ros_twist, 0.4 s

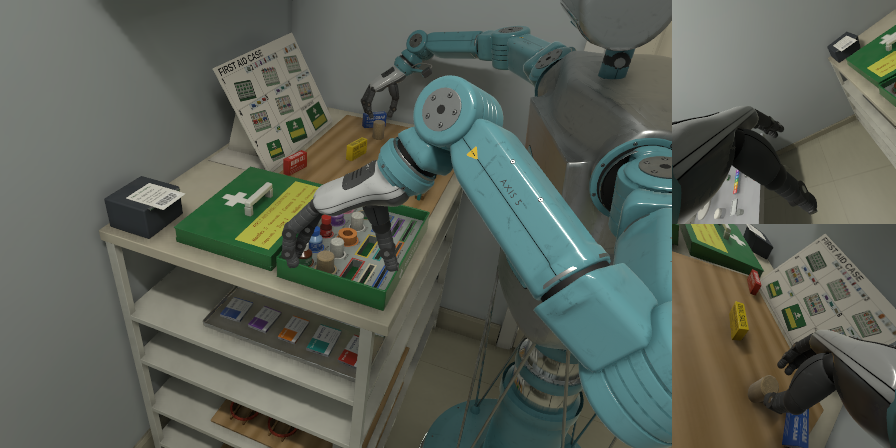R 420 -679 89, 0 0 -100, 97 22 0, 42, tips 15 18 124, 21 75 125, 4 75 125. L 441 321 293, 0 0 -100, -100 0 0, 96, tips 15 12 123, 21 -106 124, 4 -106 125. Base. Camera 408 834 680, 7 -83 -55, -99 -11 4

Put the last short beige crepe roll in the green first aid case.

right_twist: {linear: {x: -0.001, y: -0.001, z: -0.008}, angular: {x: 0.00, y: 0.00, z: 0.00}}
right_gripper: {position: 0.042}
right_thumb: {thumb_x: 0.000, thumb_y: -0.004, thumb_z: 0.000}
right_index: {index_x: 0.000, index_y: 0.000, index_z: 0.000}
right_middle: {middle_x: 0.000, middle_y: 0.000, middle_z: 0.000}
left_twist: {linear: {x: 0.000, y: 0.000, z: 0.000}, angular: {x: 0.00, y: 0.00, z: 0.00}}
left_gripper: {position: 0.096}
left_thumb: {thumb_x: 0.000, thumb_y: 0.000, thumb_z: 0.000}
left_index: {index_x: 0.000, index_y: 0.000, index_z: 0.000}
left_middle: {middle_x: 0.000, middle_y: 0.000, middle_z: 0.000}
cmd_vel: {linear: {x: 0.000, y: 0.000}, angular: {z: 0.000}}
